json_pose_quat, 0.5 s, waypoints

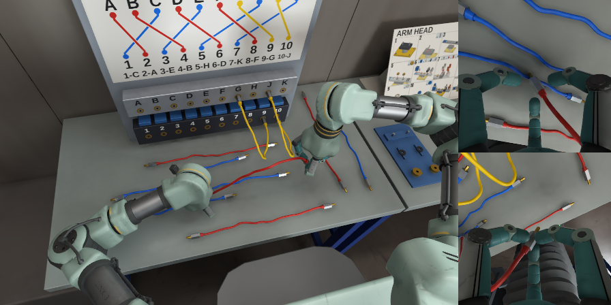R 426 -160 1039, 0 0 -100, -87 -49 0, 12, tips 0 -17 132, 10 3 131, -13 5 132. L 465 147 877, 28 -5 -96, 82 -51 26, 42, tips 0 29 133, 25 -14 133, -25 -15 133. Base. Camera 74 168 1698, 55 -16 -82, -23 -97 3
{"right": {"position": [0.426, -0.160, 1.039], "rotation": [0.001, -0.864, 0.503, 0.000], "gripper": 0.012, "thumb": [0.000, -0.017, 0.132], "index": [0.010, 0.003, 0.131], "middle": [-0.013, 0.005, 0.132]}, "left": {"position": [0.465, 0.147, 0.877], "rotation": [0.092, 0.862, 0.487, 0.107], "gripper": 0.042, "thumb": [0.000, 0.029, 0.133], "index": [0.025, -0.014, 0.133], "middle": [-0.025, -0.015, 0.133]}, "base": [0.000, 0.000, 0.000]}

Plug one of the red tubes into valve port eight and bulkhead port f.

{"right": {"position": [0.426, -0.159, 1.040], "rotation": [0.002, -0.864, 0.503, 0.001], "gripper": 0.000, "thumb": [0.000, -0.006, 0.123], "index": [0.008, 0.002, 0.130], "middle": [-0.002, -0.006, 0.121]}, "left": {"position": [0.466, 0.137, 0.870], "rotation": [0.093, 0.861, 0.488, 0.108], "index": [0.025, -0.014, 0.132], "middle": [-0.025, -0.015, 0.132]}}
